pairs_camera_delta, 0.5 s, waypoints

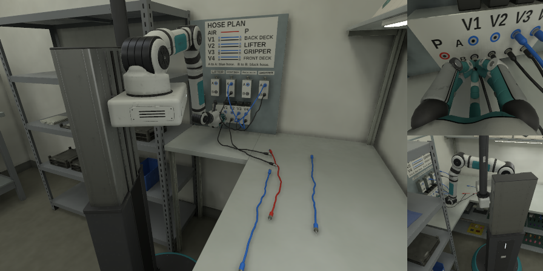R 116 -102 1411, 55 -2 84, 33 92 -19, 9, tips 0 -13 147, 12 -4 146, 8 10 146, -8 10 146, -13 -4 146. Base. Camera 530, -2 -93 -37

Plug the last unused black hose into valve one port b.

position x=+5 y=-9 z=+10 rotation rx=+0.6 ry=-0.1 rz=-0.4 grip=-9 thumb thumb_x=+0 thumb_y=+0 thumb_z=+0 index index_x=+0 index_y=+0 index_z=+0 middle middle_x=-12 middle_y=-4 middle_z=-6 ring ring_x=+11 ring_y=-6 ring_z=-6 little little_x=+0 little_y=+0 little_z=+0 | base forward=+0 left=+0 turn_left=+0.0
